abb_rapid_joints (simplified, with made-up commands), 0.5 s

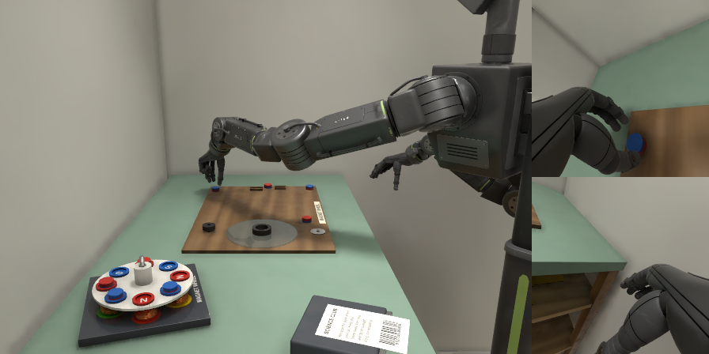R joints -10 12 -7 135 12 -71 23, 431 -147 13, 20 29 -93, 98 -5 20, 81, tips 13 -10 103, 18 89 104, 3 90 105, -11 90 102, -24 88 86. L joints 64 31 -48 47 52 -56 6, 716 328 44, 0 0 -100, -100 2 0, 34, tips 12 -16 105, 20 -63 106, 5 -62 105, -8 -34 55, -18 -33 50. Torso joints 715. Base. Camera -411 1044 430, 75 -61 -27, -63 -77 -1
T_ROB_R: MoveAbsJ [-10.3,11.8,-6.8,135.0,11.6,-71.3,22.9], v10, fine, tool0;
T_ROB_R: g_MoveTo 80.6;
T_ROB_R: Set_thumb [12.5,-10.4,103.3];
T_ROB_R: Set_index [17.7,89.0,104.3];
T_ROB_R: Set_middle [3.3,89.6,105.3];
T_ROB_R: Set_ring [-10.5,89.9,102.2];
T_ROB_R: Set_little [-23.7,87.9,85.8];
T_ROB_L: MoveAbsJ [63.9,31.3,-48.2,47.1,51.6,-56.3,6.2], v10, fine, tool0;
T_ROB_L: g_MoveTo 33.7;
T_ROB_L: Set_thumb [12.3,-16.0,104.5];
T_ROB_L: Set_index [20.2,-62.6,105.6];
T_ROB_L: Set_middle [5.3,-62.1,105.1];
T_ROB_L: Set_ring [-8.0,-34.1,55.2];
T_ROB_L: Set_little [-17.7,-33.2,49.6];
Set_torso [714.7];
Set_base [0.0,0.0,0.0];

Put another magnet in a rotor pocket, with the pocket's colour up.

T_ROB_L: MoveAbsJ [62.6,30.4,-48.1,45.0,51.5,-53.8,5.2], v40, fine, tool0;
T_ROB_L: g_MoveTo 34.2;
T_ROB_L: Set_thumb [12.4,-15.4,104.5];
T_ROB_L: Set_index [20.2,-62.6,105.5];
T_ROB_L: Set_middle [5.3,-62.8,105.1];
T_ROB_L: Set_ring [-8.0,-34.2,54.6];
T_ROB_L: Set_little [-17.4,-33.3,49.2];
